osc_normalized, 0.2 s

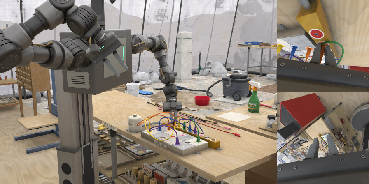R 355 -365 500, 37 47 -80, -70 -42 -58, 24. L 251 475 61, 29 -50 -81, 87 49 1, 13. Base. Camera 881 -1325 659, -42 88 -21, 90 43 -2

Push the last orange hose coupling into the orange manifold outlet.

[0.000, 0.000, 0.000, 0.000, 0.000, 0.000, 0.56, 0.000, 0.001, 0.056, 0.000, 0.000, 0.000, 1.00, 0.000, 0.000, 0.000]
